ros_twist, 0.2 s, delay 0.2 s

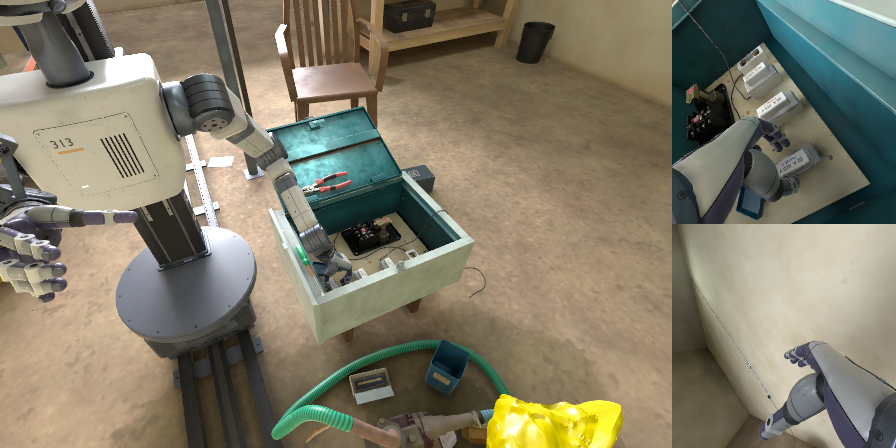R 498 53 923, 46 89 1, 80 -43 41, 96, tips 15 -12 123, 21 106 124, 4 106 125, -13 107 122, -28 104 102. L 229 448 238, 9 -28 -96, 1 -96 28, 45, tips 15 -17 124, 23 -77 125, 7 -77 125, -10 -41 66, -21 -39 60. Base. Camera 848 204 1200, -65 26 -71, 40 92 -2

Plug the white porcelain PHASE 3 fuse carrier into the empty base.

right_twist: {linear: {x: 0.000, y: 0.000, z: 0.000}, angular: {x: 0.00, y: 0.00, z: 0.00}}
right_gripper: {position: 0.096}
right_thumb: {thumb_x: 0.000, thumb_y: 0.000, thumb_z: 0.000}
right_index: {index_x: 0.000, index_y: 0.000, index_z: 0.000}
right_middle: {middle_x: 0.000, middle_y: 0.000, middle_z: 0.000}
right_ring: {ring_x: 0.000, ring_y: 0.000, ring_z: 0.000}
right_little: {little_x: 0.000, little_y: 0.000, little_z: 0.000}
left_twist: {linear: {x: 0.000, y: -0.004, z: -0.017}, angular: {x: 0.00, y: 0.00, z: 0.00}}
left_gripper: {position: 0.045}
left_thumb: {thumb_x: 0.000, thumb_y: 0.000, thumb_z: 0.000}
left_index: {index_x: 0.000, index_y: 0.000, index_z: 0.000}
left_middle: {middle_x: 0.000, middle_y: 0.000, middle_z: 0.000}
left_ring: {ring_x: 0.000, ring_y: 0.000, ring_z: 0.000}
left_little: {little_x: 0.000, little_y: 0.000, little_z: 0.000}
cmd_vel: {linear: {x: 0.000, y: 0.000}, angular: {z: 0.00}}
